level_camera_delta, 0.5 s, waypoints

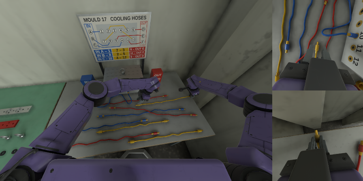R 482 648 451, 38 92 6, 17 0 -99, 15. L 23 609 373, -39 92 -6, -15 0 99, 31. Base. Head 0 52. Camera 1538, 0 79 62, 100 0 0

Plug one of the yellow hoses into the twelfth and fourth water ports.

R500500500500500500485 L506527503500498500503 B500500500 E501499
